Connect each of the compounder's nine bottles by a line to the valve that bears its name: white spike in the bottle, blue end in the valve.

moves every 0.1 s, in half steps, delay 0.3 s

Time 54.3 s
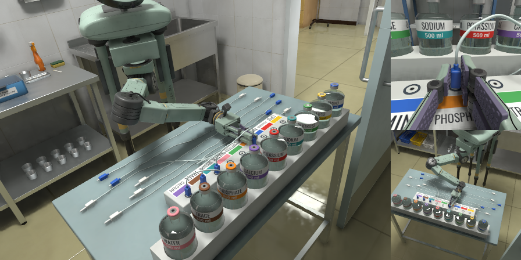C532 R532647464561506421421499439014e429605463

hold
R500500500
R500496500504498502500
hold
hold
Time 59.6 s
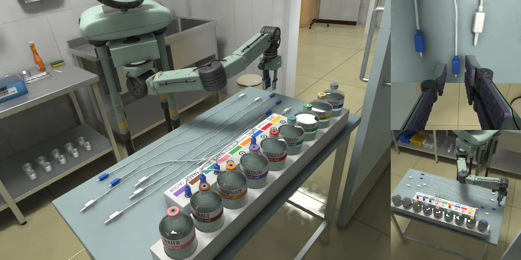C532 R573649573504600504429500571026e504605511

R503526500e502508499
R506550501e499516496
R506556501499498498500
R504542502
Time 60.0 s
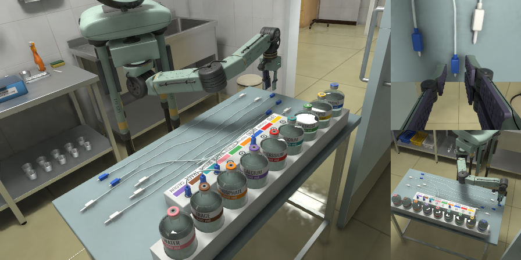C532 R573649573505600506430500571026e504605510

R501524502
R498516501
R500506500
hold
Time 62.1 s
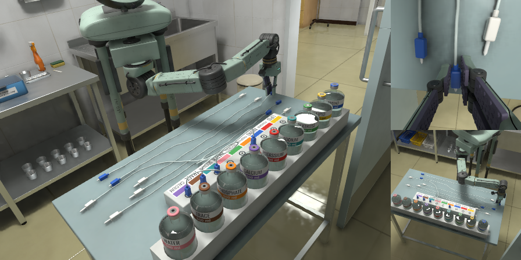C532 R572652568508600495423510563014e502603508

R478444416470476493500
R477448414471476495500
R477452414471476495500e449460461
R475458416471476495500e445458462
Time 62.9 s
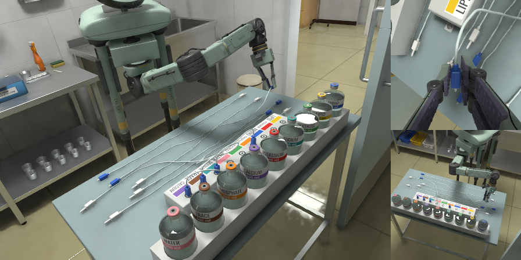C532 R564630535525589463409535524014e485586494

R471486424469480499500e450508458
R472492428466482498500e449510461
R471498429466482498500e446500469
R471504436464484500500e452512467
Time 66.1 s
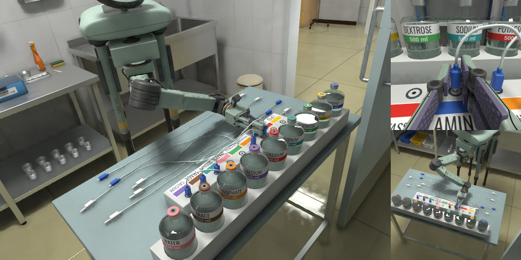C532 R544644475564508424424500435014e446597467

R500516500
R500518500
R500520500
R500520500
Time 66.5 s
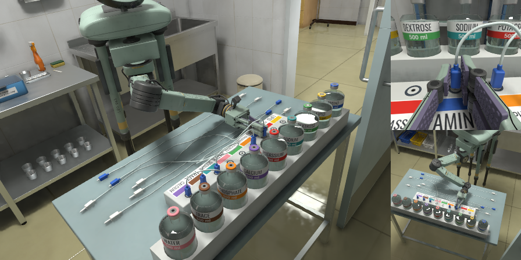C532 R543646476564507424424500435014e447598467

R502524499
R502528499
R502504499501500502500
R502504499505500504500
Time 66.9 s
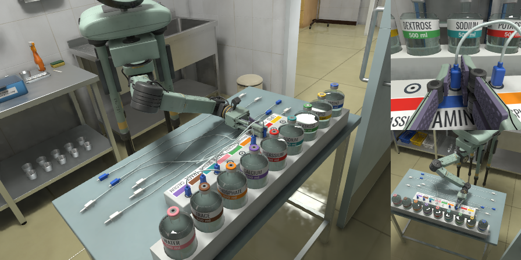C532 R543647476564505424424500435014e448600467

R502502499504500502500
hold
hold
hold
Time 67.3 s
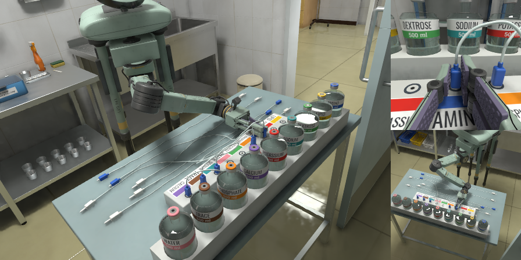C532 R544647476564506424423500436014e448599467

R500500500504500502500
R500496500
hold
hold
R498496501500500500512
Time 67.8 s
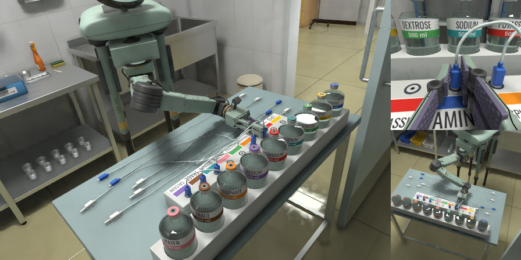C532 R544646475564508424423500436014e447599467

hold
hold
R500502500
R500502500
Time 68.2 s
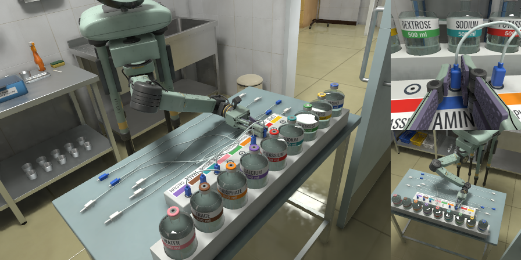C532 R544646476564508424423500436019e447599467

R493500510
R483498521
R482490526507502500500
R487480523517506499500
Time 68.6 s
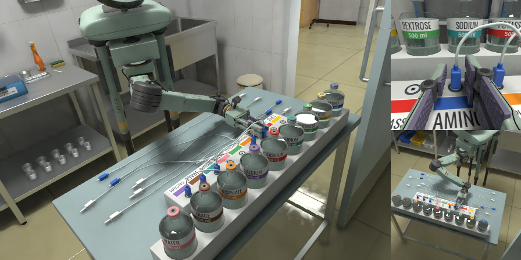C532 R543646476564508424423500436026e447599467

R494470528526510500500
R497466532533514500500
R504464535536514500500
R510466533537512502500
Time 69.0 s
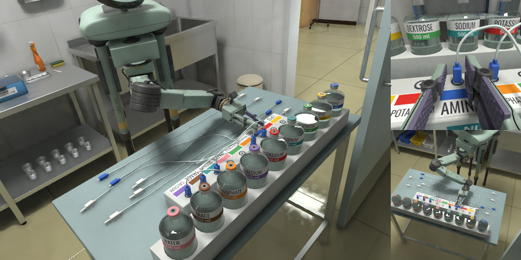C532 R540643481562515423422506438026e446599467

R515468536537512502500e529498508
R518470537537514502500e536474518
R521472537537516502500e537464522
R524474537535516503500e537462525
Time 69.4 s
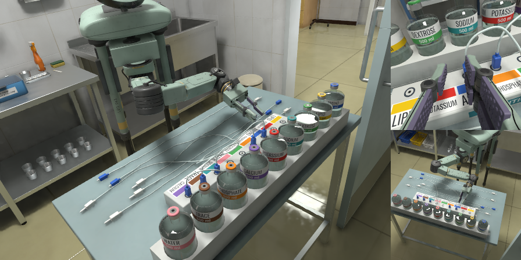C532 R541636488554536424416520449026e448601467

R527474538534516502500e541476524
R529476541534516502500e540474525
R529482541534518504500e543474530
R531482544534520504500e549484531
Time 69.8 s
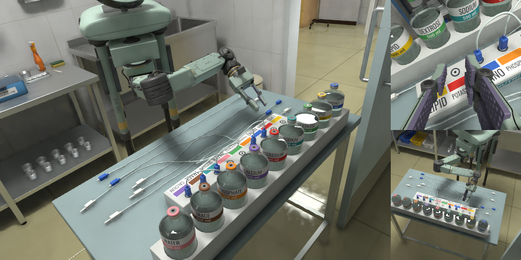C532 R546630496545556431411530466026e456595471

R531486547531520504500e553500530
R532492548531522504500e550490535
R533496550531522504500e545480539
R533500550530524502500e547490537
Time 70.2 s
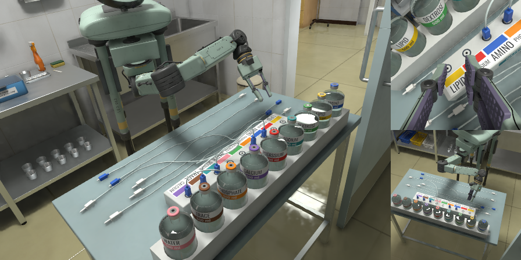C532 R552625505534573441407533487026e466590477

R534506554530524502500
R534512557528526504500
R534516560528526504500e549510541
R531520560527526502500e538496539
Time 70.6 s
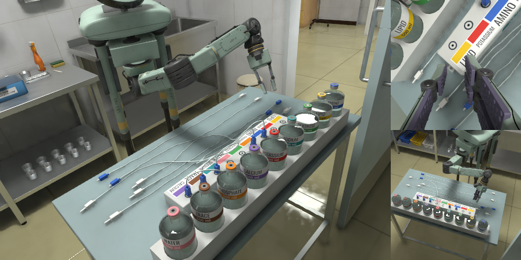C532 R559625516523586454405531510026e477588485

R529526561527526502500e535502536
R529530564527528502500
R528536562527528502500
R526542563527528502500
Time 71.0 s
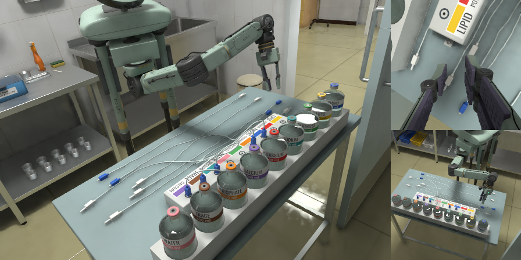C532 R566628529512594469409523535026e487590494

R524546564526528500500
R523548563524528499500
R519548554523524497500e516536508
R515546542522520499500e507532500
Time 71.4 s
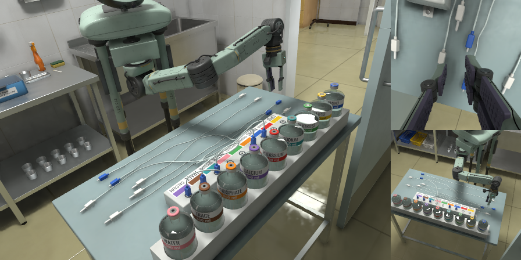C532 R572637542506599486418512556026e495596500

R508538527516516498500
R505528516512512499500
R502514506
R501506502
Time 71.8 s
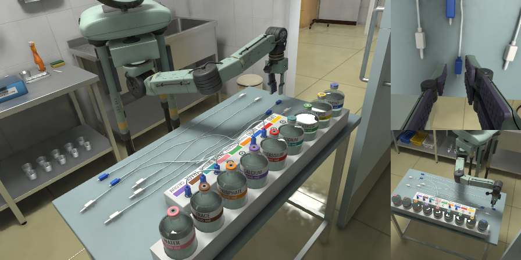C532 R576647554505600502430502572026e499605503

hold
hold
R501524502
R503548500502500499500
R503554500
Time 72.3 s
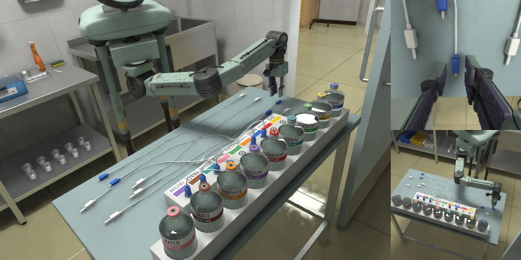C532 R576649554506600505432500573026e499607502

R503542500
R501526502
R501516502
hold
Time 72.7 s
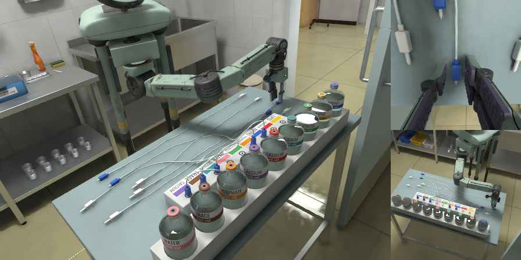C532 R576658555506600506432500573026e499613501

hold
R500500500500500500474
hold
hold
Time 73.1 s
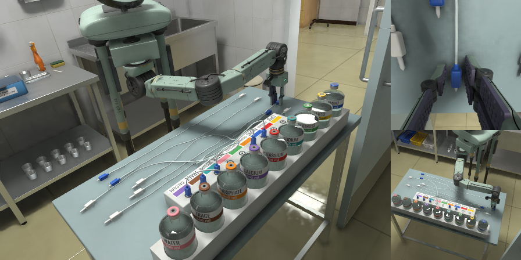C532 R577661555506600505432500573026e499614501

hold
hold
hold
hold
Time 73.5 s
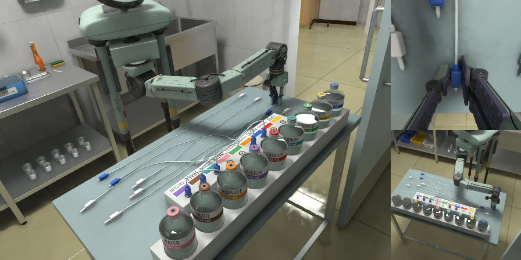C532 R577661555506600505432500573015e499614501

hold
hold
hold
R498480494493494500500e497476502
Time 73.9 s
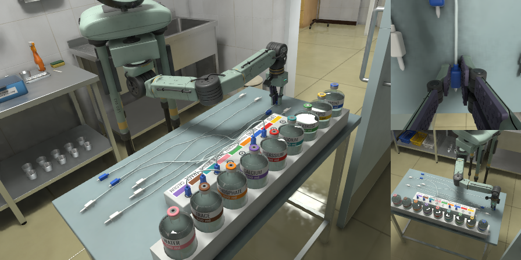C532 R577661555506600505432500573014e499614501

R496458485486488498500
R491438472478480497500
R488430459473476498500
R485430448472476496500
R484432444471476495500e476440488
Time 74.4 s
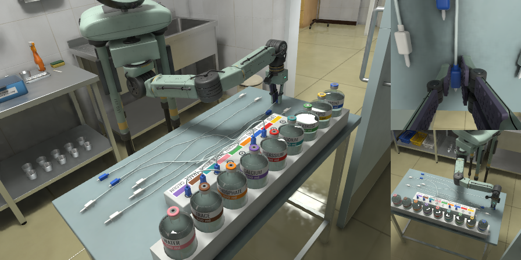C532 R576657553507600501429504570015e499610502

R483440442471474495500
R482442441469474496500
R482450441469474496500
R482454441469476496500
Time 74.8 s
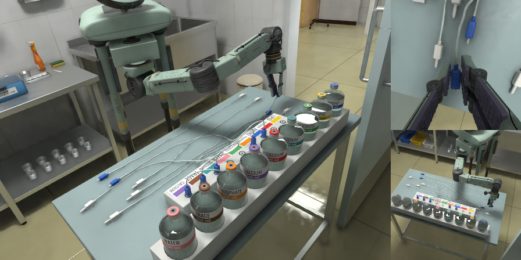C532 R573642543512598483418519554015e495598500

R480460442470476498500
R479464443470476498500
R480472445470476498500e456466476
R480478447468476497500
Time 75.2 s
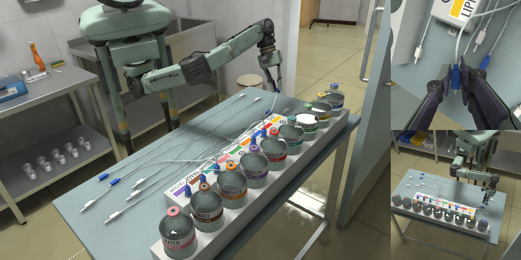C532 R570631531520591465411532532014e488590496

R478486449469478499500
R479492450469478499500
R481498452467478500500e466504473
R481502456467480500500e471512472
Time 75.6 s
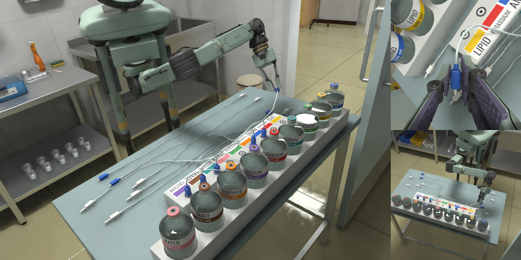C532 R565625519530581449408539508014e479583491

R481508459467482500500e470502478
R481510459466482501500e472508476
R482516463466482501500e476520476
R485520464466482501500e477514480
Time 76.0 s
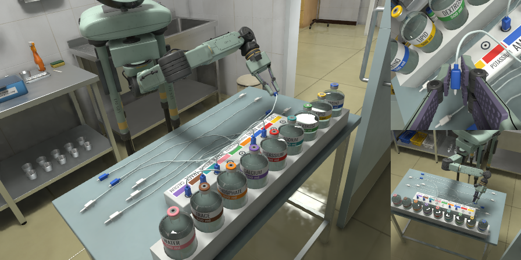C532 R561624509539567437409538484014e472582485

R486522465466484501500e477508483
R486524468466484501500e483522481
R487528470464484500500e485520484
R490530470463484501500e486510488
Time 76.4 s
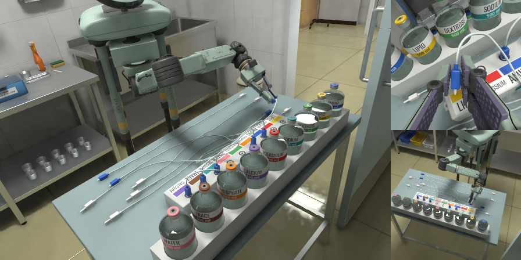C532 R557627501548550428413531462014e466585480

R491530472464486502500e488522484
R494530472466486501500e488524484
R498528474470486500500
R500524477473488501500
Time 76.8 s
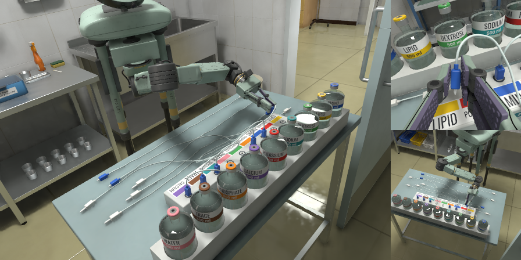C532 R555633494557531424418518446014e462587476

R505518484480490500500e495506494
R506512488487492500500e497518492
R504506492494496499500
hold
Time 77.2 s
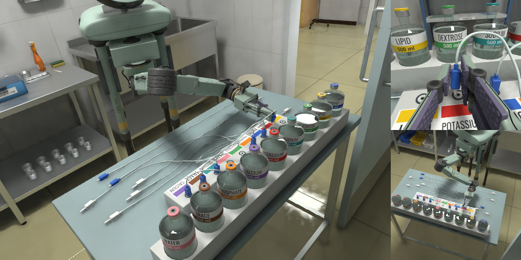C532 R554639488564513425424504436014e460590474

hold
hold
R496490508506504501500
R496478518516510501500
